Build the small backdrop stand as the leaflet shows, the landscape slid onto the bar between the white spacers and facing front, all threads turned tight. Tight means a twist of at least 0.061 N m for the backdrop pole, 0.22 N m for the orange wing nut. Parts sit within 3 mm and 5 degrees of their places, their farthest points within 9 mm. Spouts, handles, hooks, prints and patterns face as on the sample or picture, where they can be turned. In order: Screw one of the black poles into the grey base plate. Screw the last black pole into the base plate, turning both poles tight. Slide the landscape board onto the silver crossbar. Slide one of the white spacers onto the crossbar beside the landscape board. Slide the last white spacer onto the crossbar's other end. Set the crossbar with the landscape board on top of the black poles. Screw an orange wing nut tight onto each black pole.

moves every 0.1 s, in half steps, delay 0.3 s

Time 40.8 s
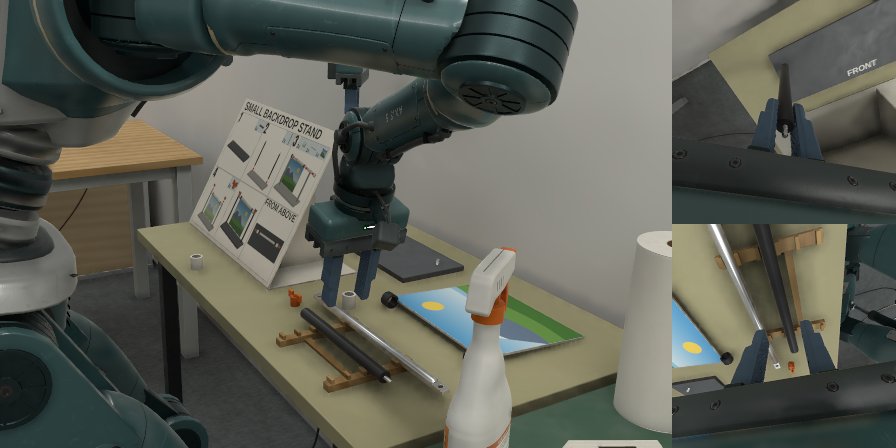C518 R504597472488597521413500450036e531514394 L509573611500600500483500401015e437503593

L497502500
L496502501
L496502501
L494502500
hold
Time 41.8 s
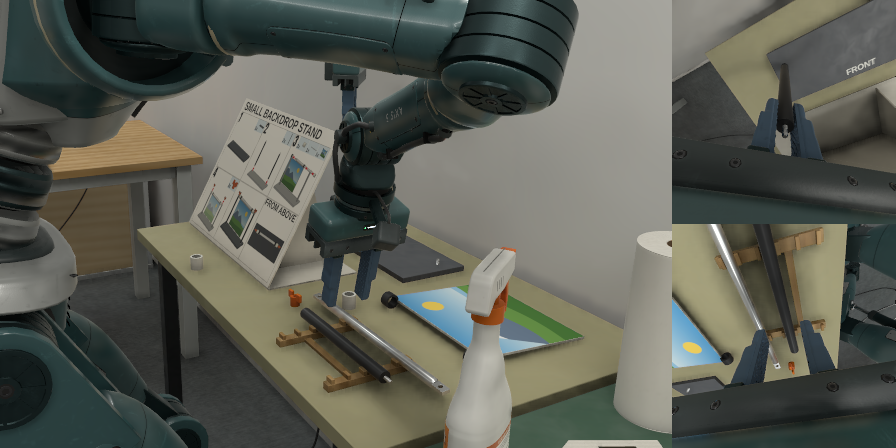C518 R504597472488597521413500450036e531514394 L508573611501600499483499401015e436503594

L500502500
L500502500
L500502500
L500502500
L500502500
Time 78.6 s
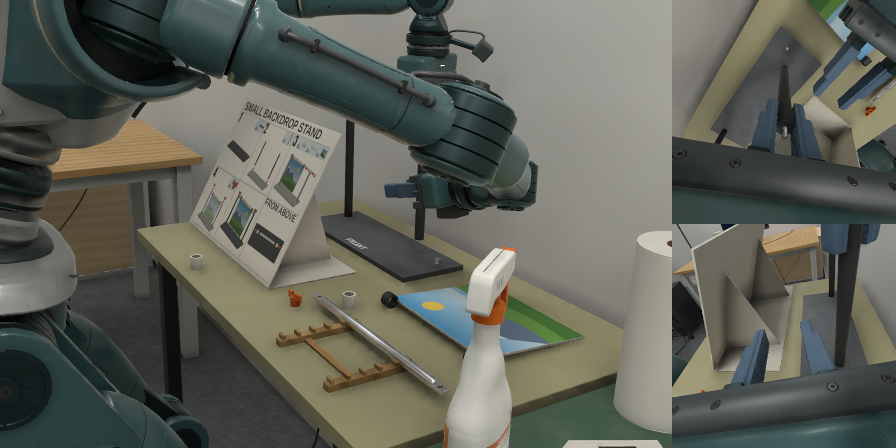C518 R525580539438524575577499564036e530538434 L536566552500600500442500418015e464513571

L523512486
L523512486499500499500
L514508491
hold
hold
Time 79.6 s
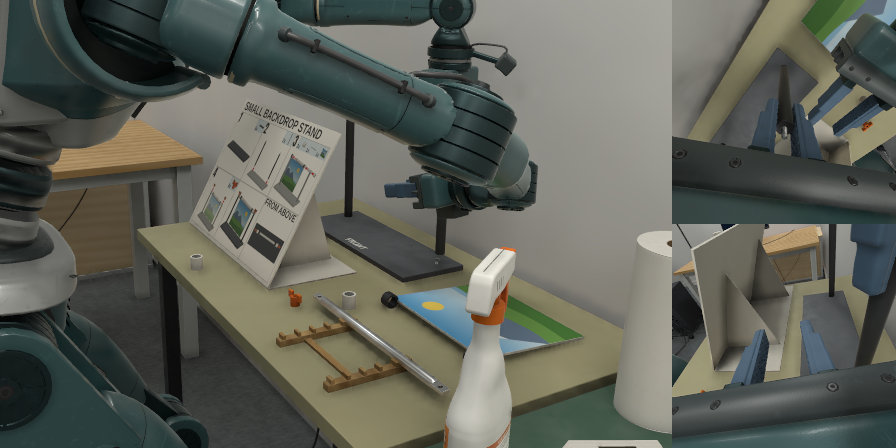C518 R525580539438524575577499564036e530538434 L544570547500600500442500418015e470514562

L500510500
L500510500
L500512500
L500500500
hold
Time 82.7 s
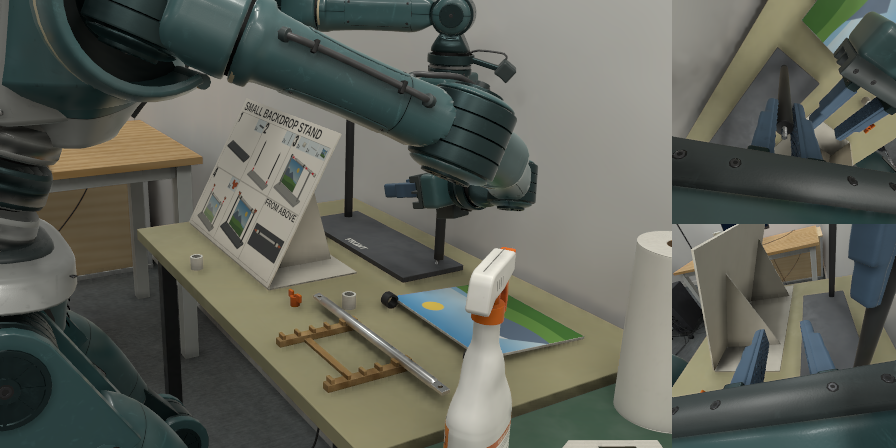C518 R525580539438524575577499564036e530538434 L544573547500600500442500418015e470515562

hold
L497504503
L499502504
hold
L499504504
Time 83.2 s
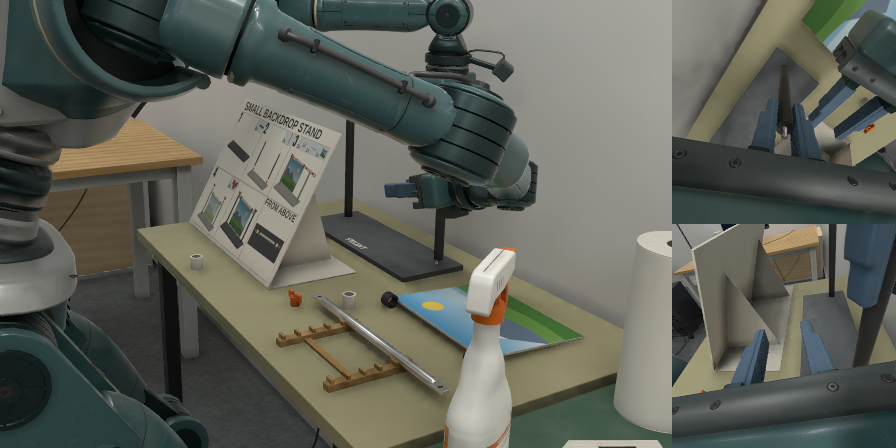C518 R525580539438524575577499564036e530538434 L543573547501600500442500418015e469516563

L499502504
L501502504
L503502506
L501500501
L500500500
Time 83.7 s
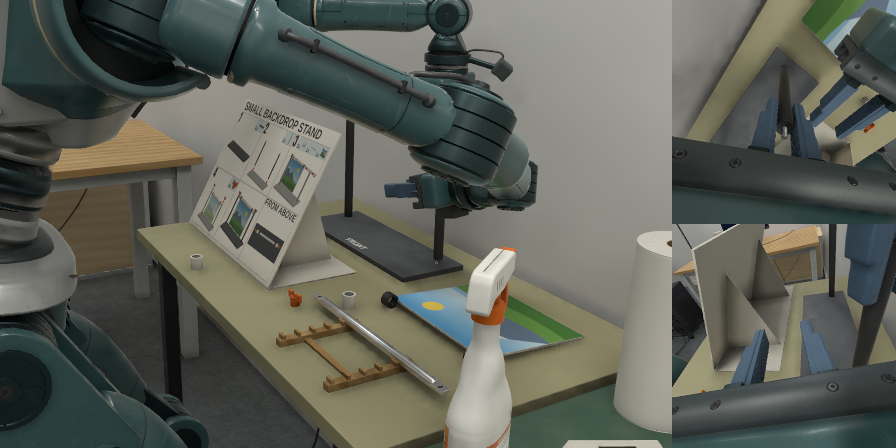C518 R525580539438524575577499564036e530538434 L543573548501600499442500418015e469516563

L500502500
L500502500500500500500
L500502500
L499502499499500501500
L500502497
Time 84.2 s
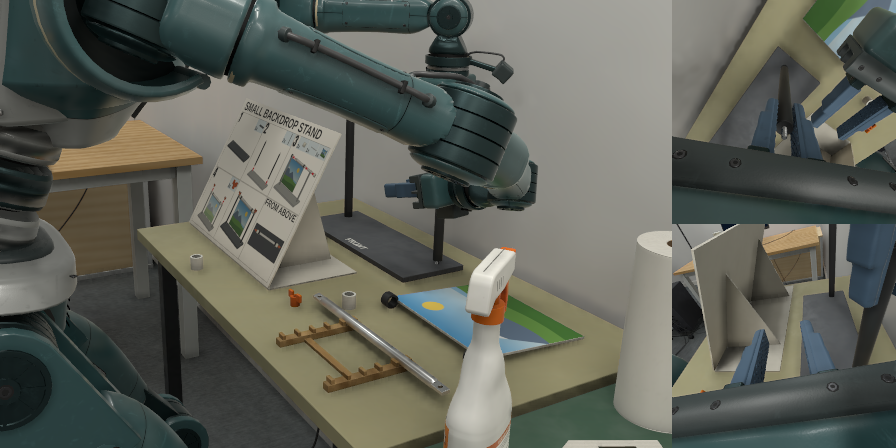C518 R525580539438524575577499564036e530538434 L543573548500600499442499418015e469516563

L500502497
L500502500
L499502501
L499502501500500500500
L500504503
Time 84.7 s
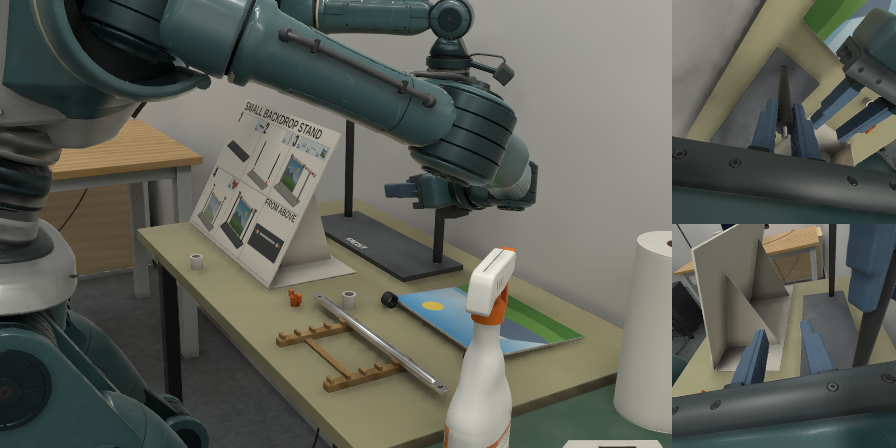C518 R525580539438524575577499564036e530538434 L544574547500600499442499418015e470517562

L500506503501500499500
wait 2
L499506501501498501500
L500504500
L499504501500500503500
hold
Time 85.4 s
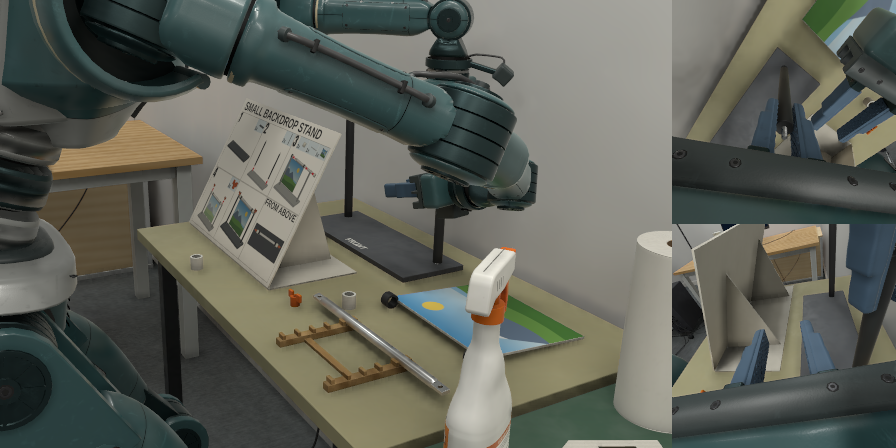C518 R525580539438524575577499564036e530538434 L544574547500600500442500418015e470517562

L500500500500500500500
hold
hold
hold
hold
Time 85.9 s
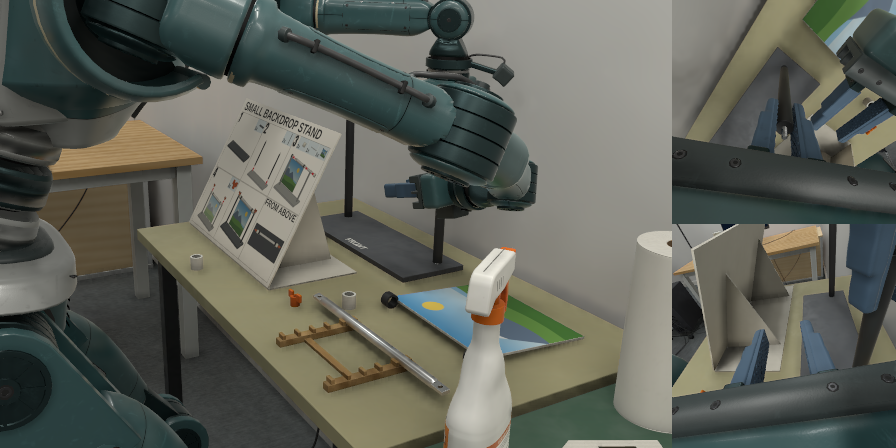C518 R525580539438524575577499564036e530538434 L544574547500600500442500418015e470517562

L500500500500514500504
L500502500500550500500
L500504500500582500500
L500504500500592500500
L500504500500592500500
L500504500499592501500
L500504500499594501500
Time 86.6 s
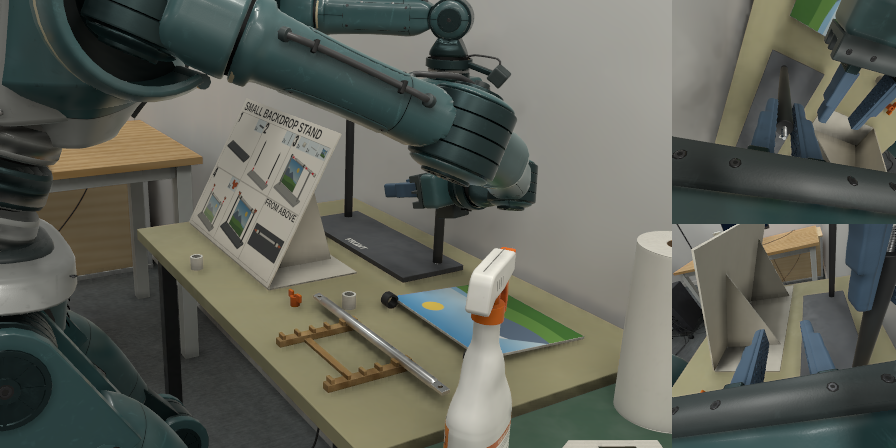C518 R525580539438524575577499564036e530538434 L544574547500600500413500450015e470517562

L499504499500594500500
L499504499499594501500
L499504499499594501500
L499502499500594500500
L497504500500592500500
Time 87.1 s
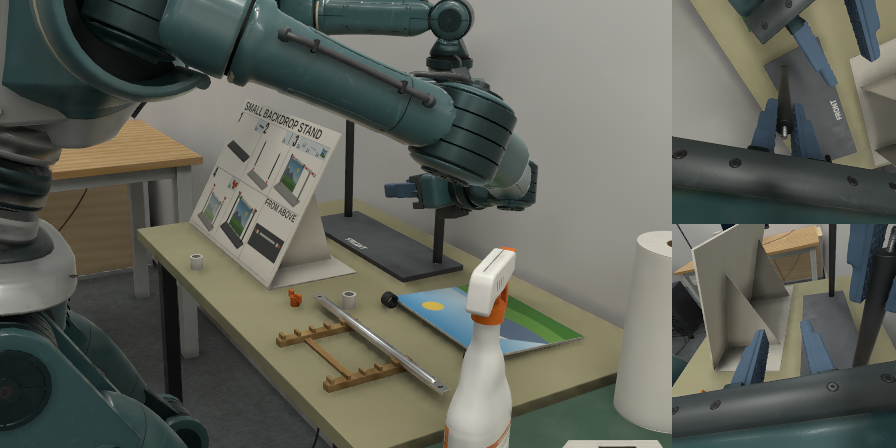C518 R525580539438524575577499564036e530538434 L544574547501600500404501527015e470517562

L497504500500592500500
L499502501501594501500
L499502501500594503500
L499504501500592503500
L499504501501594501500
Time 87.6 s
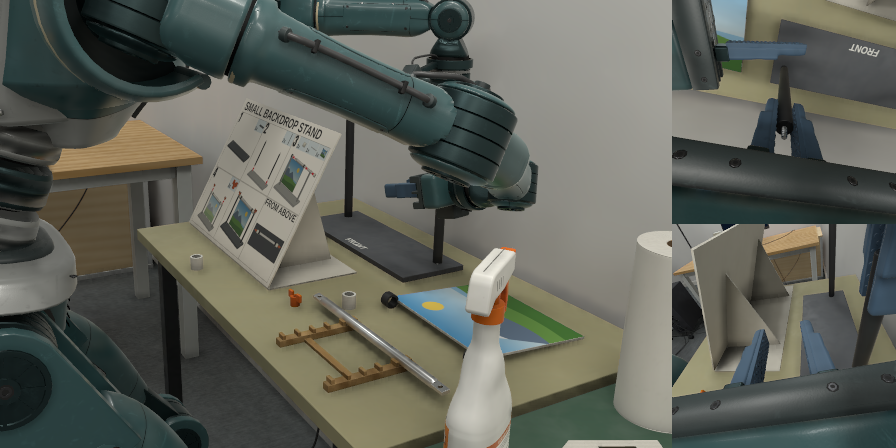C518 R525580539438524575577499564036e530538434 L544574547501600500460501592015e470517562

L499504501500594500500
L500504503500592500500
L500504503500592500500
L500502503500592500500
L500504503500594500500
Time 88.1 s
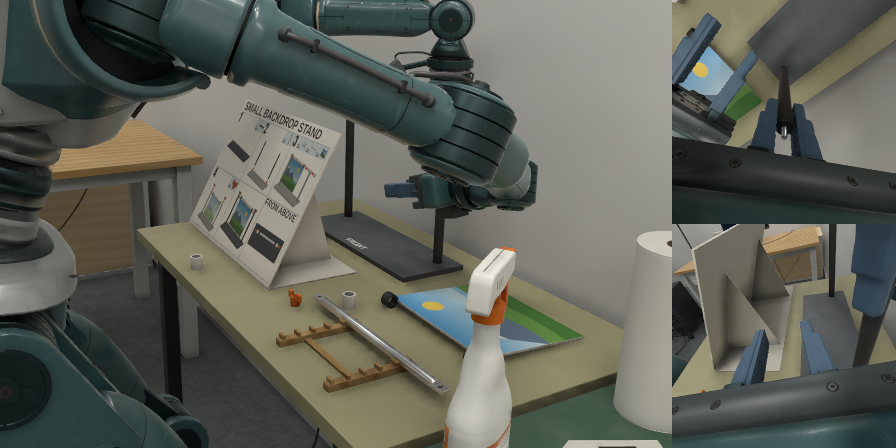C518 R525580539438524575577499564036e530538434 L544574547501600500547500588015e470517561

L500502503500594500500
L500504503500592500500
L501502501500594500500
L501502501500594500500
L501504501500594500500
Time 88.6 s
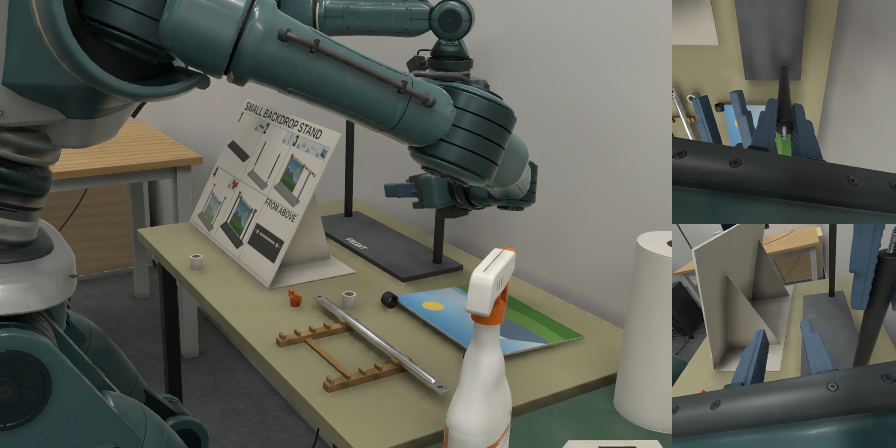C518 R525580539438524575577499564036e530538434 L544574547501600500599499510015e470518562

L501504501500592500500
L501502501500594500500
L501502501500594500500
L501502501500592500500
L501502501500592500500
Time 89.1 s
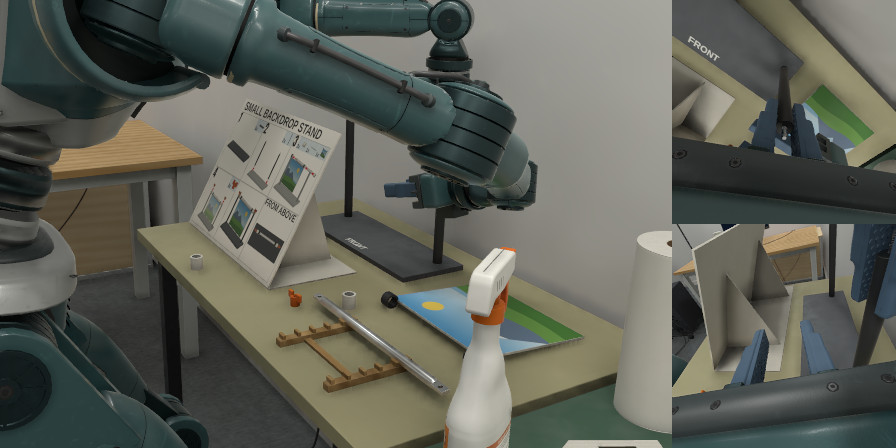C518 R525580539438524575577499564036e530538434 L544574547501600500577499436015e470518562

L501504499500584500500
L501504499500550500500
hold
hold
L500500500500500500500
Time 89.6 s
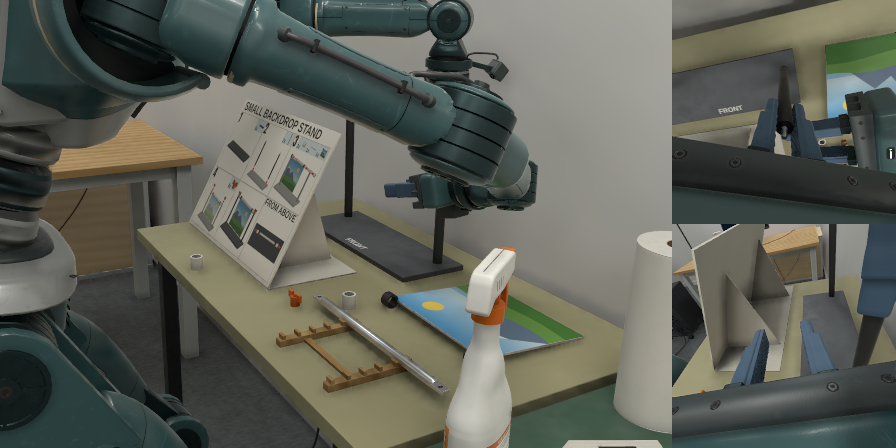C518 R525580539438524575577499564036e530538434 L544574547501600500497500400015e469518562

hold
hold
hold
hold
R520492477 L501502499501500501514
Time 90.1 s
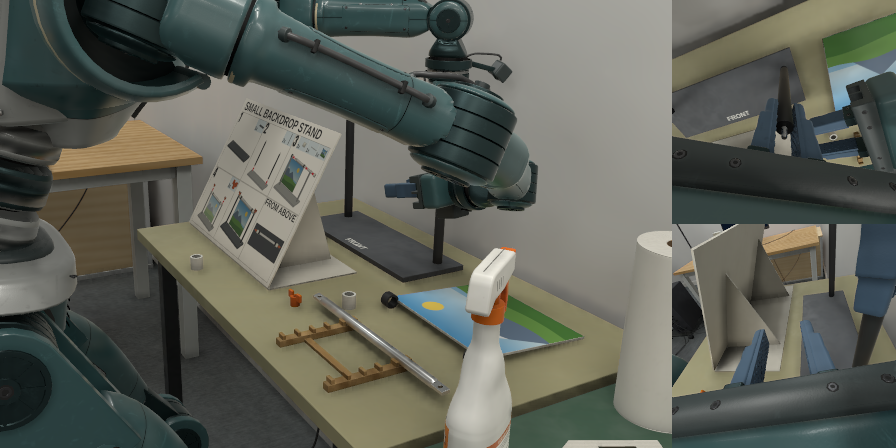C518 R525580539438524575577499564036e530538434 L544574547501600500494500400015e469518562

R537488452501498496500 L501502499500492503500
R535492431508492472500 L501502499501454501500
R518502425514482443500 L500502500500412500500
R498514431517472426500 L499500501500394500500
R484524442520464418500 L499500501501390501500
R477526449518458417500 L500500500503390500500e501500499
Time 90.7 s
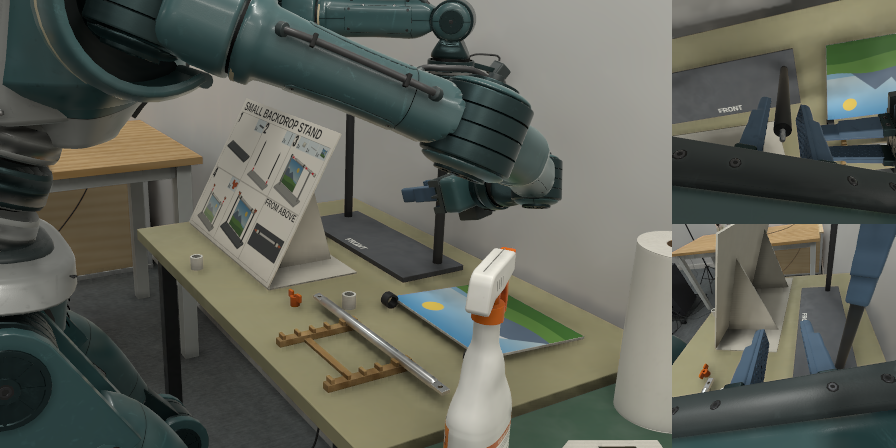C518 R531579525440534573570479568036e533533422 L544575547500600500528500404029e470519561

R477526452515452419500 L500500500501392499500
R477524452515446422500 L500498500501390499500
R477524452511442426500 L500500500500390500500
R477524452508436429500 L500500500500390500500
R477524452506432432500 L500502500500390500500e501500499
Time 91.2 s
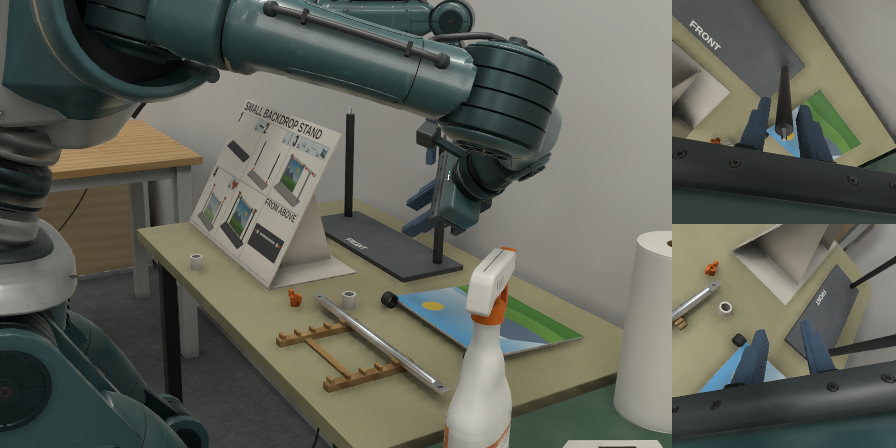C518 R526586511451565558502434575036e534525410 L544575547500600500597500475029e470520561

R479522451503428438500 L500502500503390500500
R482522448500424441500e504470501 L500500500503390500500
R482522448494422446500e506470506 L500500500500392500500
R482520448490420451500e506474511 L500498500500392500500
R482520445486416455500e506478514 L500498500501390499500
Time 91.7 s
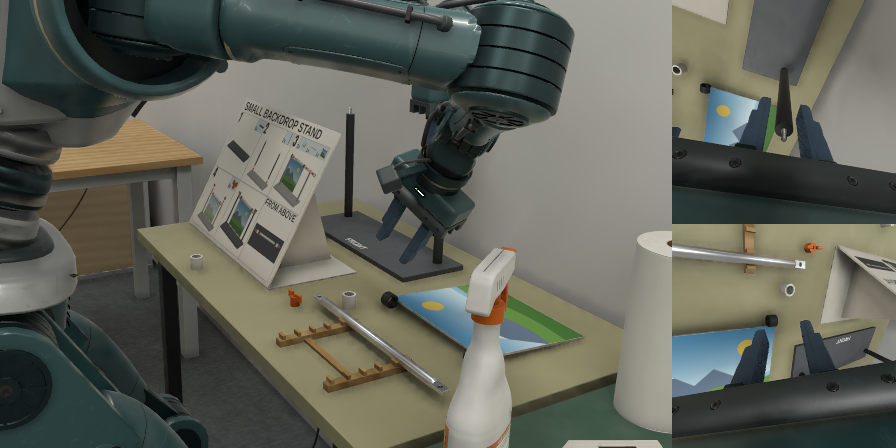C518 R520591498468587538428451549036e534519407 L544575547500600500577500564029e470521561

R483518441484414459500e504480518 L501500499501390499500
R483518441480414466500 L500502500500390500500
R484516445477420472500 L500502500500390500500
R490510465484450482500 L500500500500390500500
R497502489494484494500 L500498500501392499500
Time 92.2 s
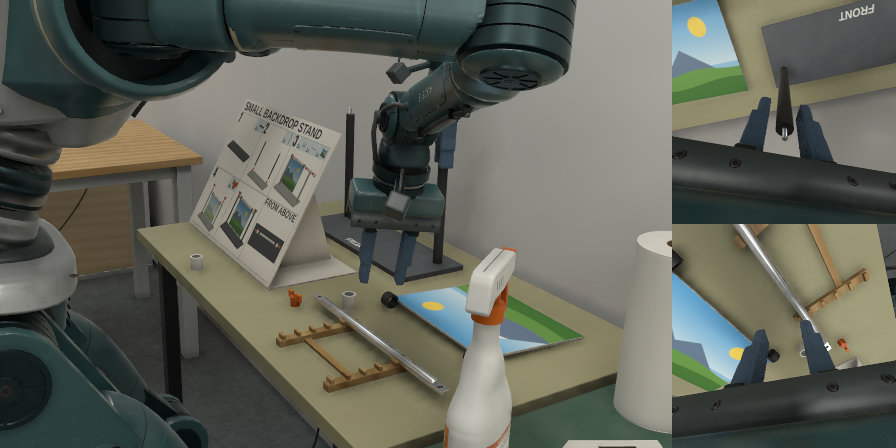C518 R515597483491599511403493478036e536512410 L544575547500600500484500599029e470522560

L500500500501390499500e501502501
L500502500500390500500
L500500503500390500500
L500500500500390500500
L500500500501390499500
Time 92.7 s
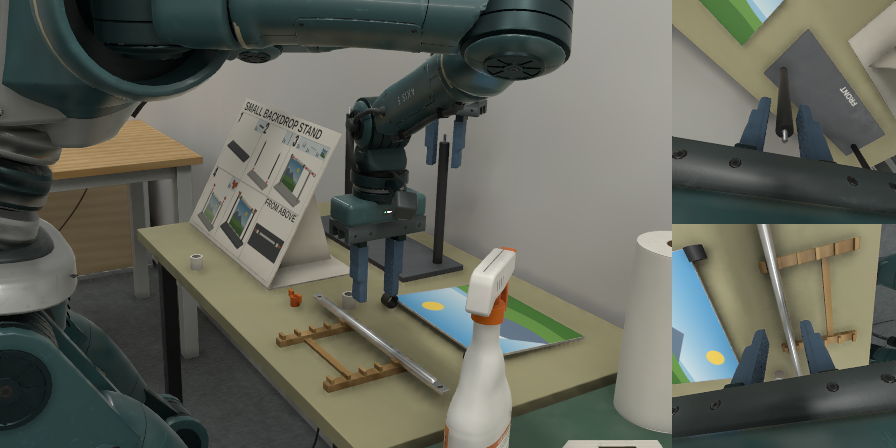C518 R514599477500600500413500450036e536510413 L544575547500600500406500535029e470524559

L500500500503392500500
L500500500500390500500e501506496
L501500499500398500500
L500500500500436500500
hold
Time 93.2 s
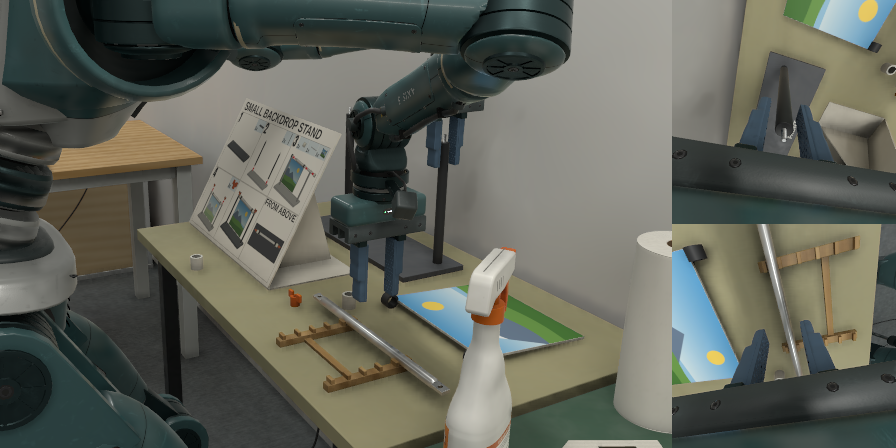C518 R514599477500600500413500450036e536510413 L544575547500600500429500429029e470527557

hold
L500500500501500499500
hold
hold
L500500500499500501482
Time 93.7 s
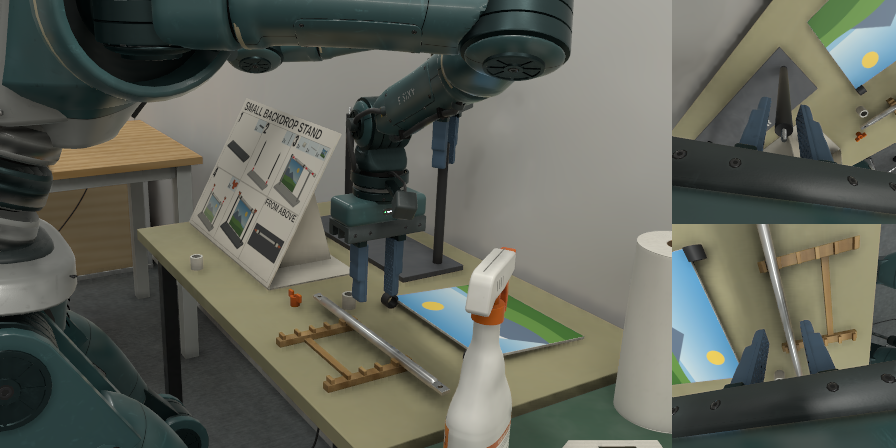C518 R514598477500600500413500450036e536510413 L544575547500600500452499412029e470528557

hold
hold
hold
hold
hold
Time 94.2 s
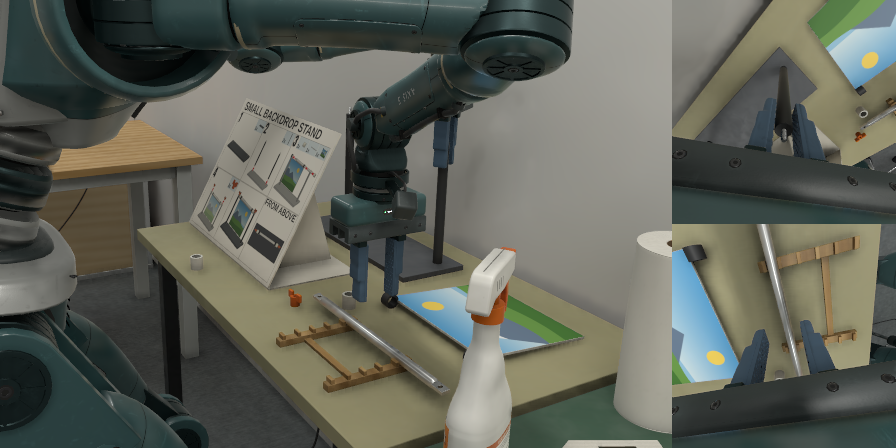C518 R514599477500600500413500450036e536510413 L544575547500600499452499412015e470528557

L500500500500508500495
L500500500500540500504
L500500500500574500500
L500500500500592500500
L500500500500594500500
L500500500500594500500
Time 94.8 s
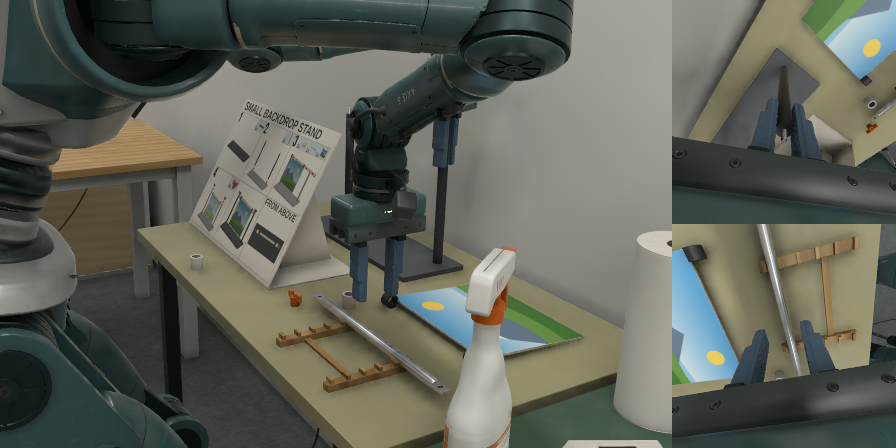C518 R514599477500600500413500450036e536510413 L544575547500600500429500430015e470527557

L500500500499594501500
L500500500499594501500
L500500500499594501500
L500500500499594501500
L500500500499594501500
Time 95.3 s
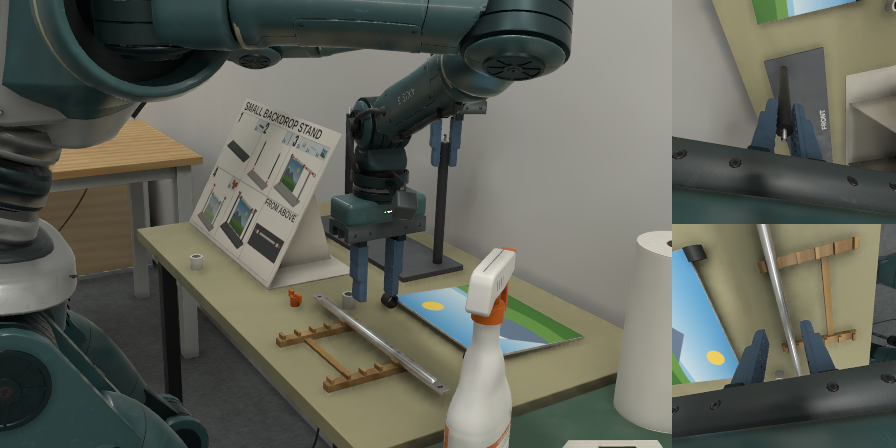C518 R514598477500600500413500450036e536510413 L544575547500600500401500513015e470526558

L500500500499592501500
L500500500499594501500
L500500500500594500500
L500500500500594500500
L500500500500594500500
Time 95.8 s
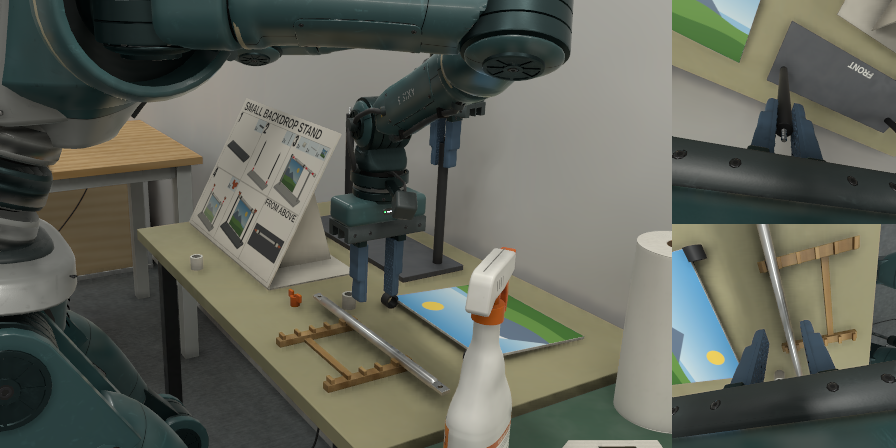C518 R514598477500600500413500450036e536510413 L544575547500600500441500580015e469525559

L500500500500594500500
L501500499500594500500
L501500499500594500500
L501502499499594501500
L500502500499594501500
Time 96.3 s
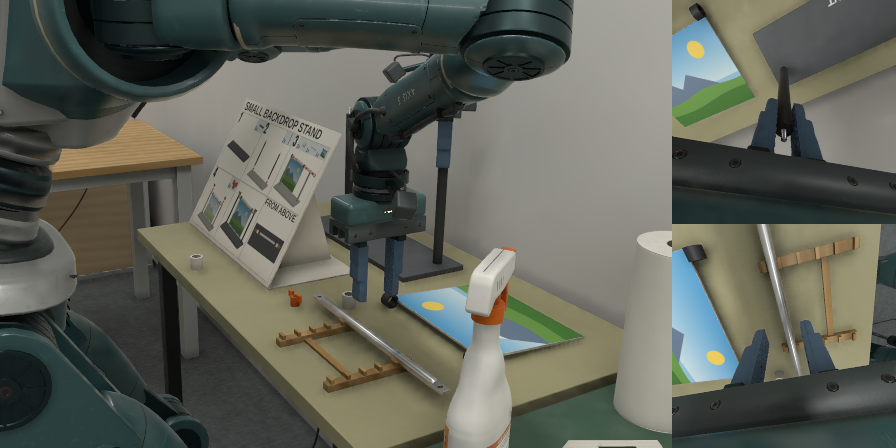C518 R514598477500600500413500450036e536510413 L544575547501600500535500594015e469524560

L500502500499594501500
L499502499499594501500
L500502497499594501500
L499502499499594501500
L499500499499594501500
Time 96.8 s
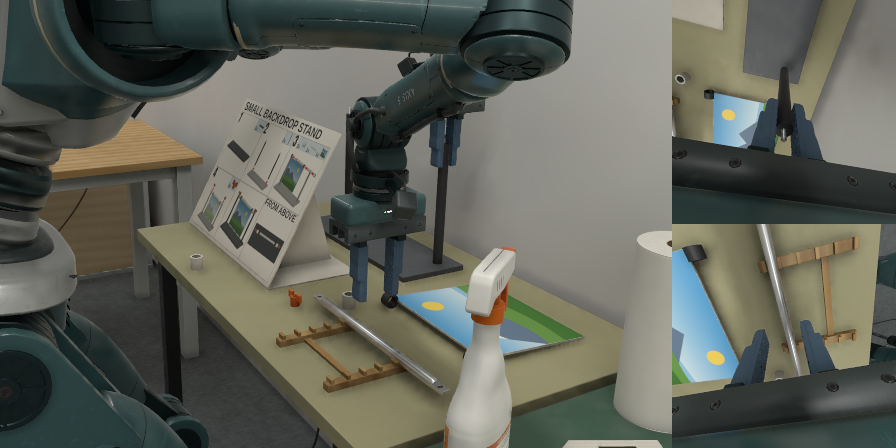C518 R514598477500600500413500450036e536510413 L544575547500600499595500532015e469523560

L499500499499594501500
L499502499499594501500
L499502499499594501500
L499502499500594500500
L500500500500596500500
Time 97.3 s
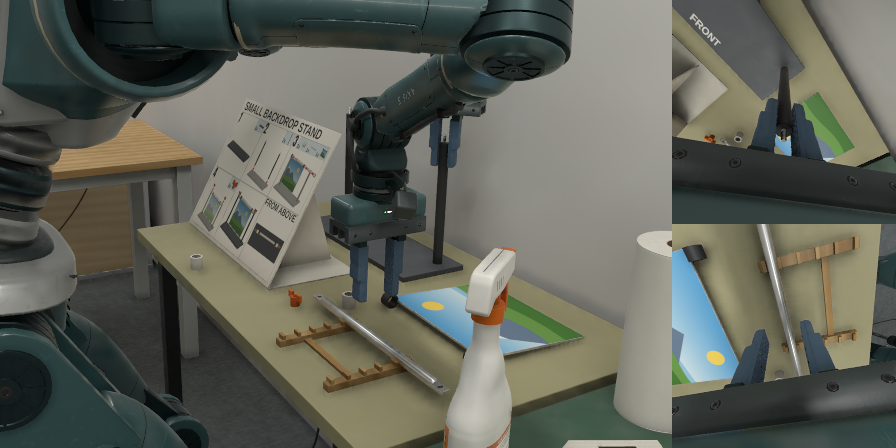C518 R514599477500600500413500450036e536510413 L544575547500600500589500453015e470522560

L500500500499594501500
L500500500499590501500
L500500500500560500500
L500500500500524500500
hold
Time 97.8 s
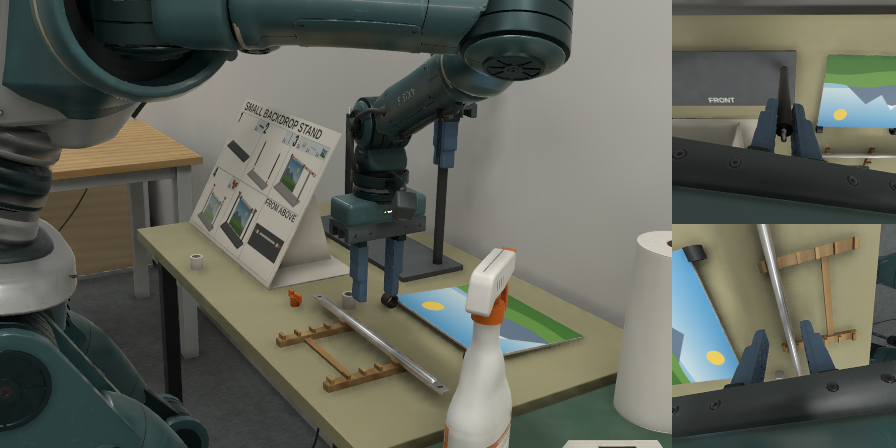C518 R514599477500600500413500450036e536510413 L544575547500600500511500401015e470521560

hold
R500540500 L500500500500500500514
R500578500e500540525 L500500500500492500500
R497580500 L500500500500454500500
R500558500 L500500500500412500500
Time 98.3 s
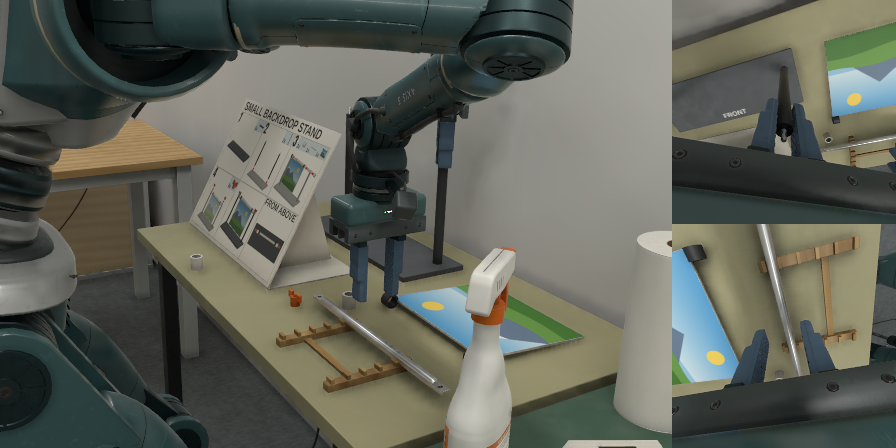C518 R514599477500600500413500450036e536510413 L544575547500600500500500400015e470521560

R500534500 L500500500503394500500
R500514500500500500464 L500500500503392500500e501498499
L500500500500392500500
L499500501500390500500
L499502499500388500500
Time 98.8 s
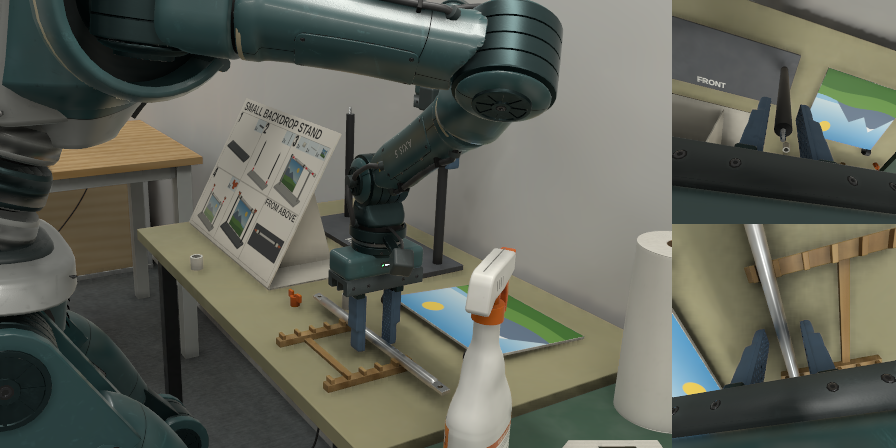C518 R513616477499600500413499451036e536519418 L544575547500600500561500421029e470522560

L500500500501390499500
L500500500501390499500
L500500500500392500500
L500500500501390501500
L500500500501390501500e499502496
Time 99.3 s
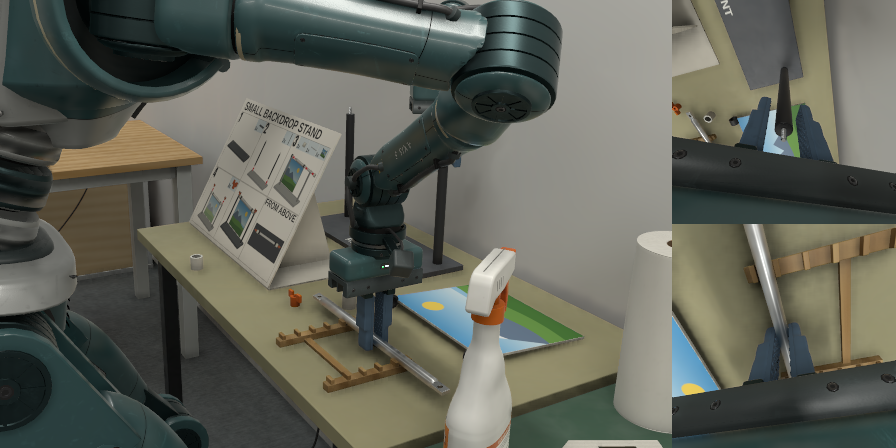C518 R513616477499600500413499451012e536519418 L544575547500600500599500512029e470524560

L500500500501390499500
L501500501501390499500
L500500500500392500500
L500500500500392500500
L500500500501392499500
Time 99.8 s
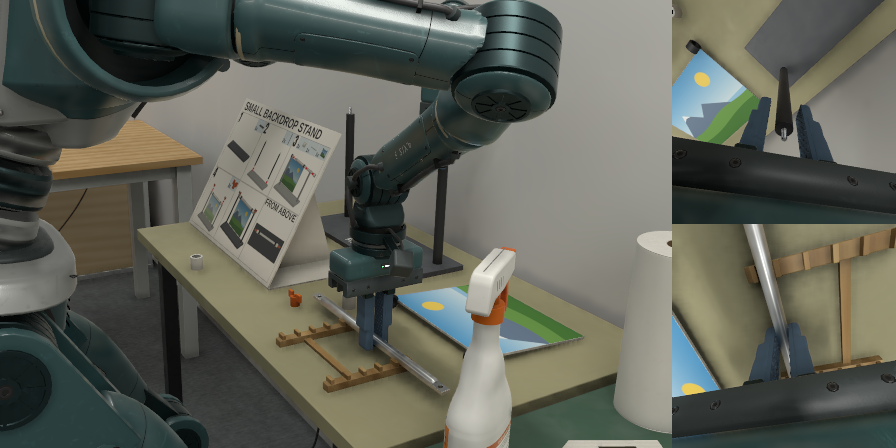C518 R513616477499600500413499451012e536519418 L544575547500600500529500596029e470526558

L500500500501392499500e500506497
L500500500500390500500
L500500500500390500500
L500500500500390500500
L500500500501390499500
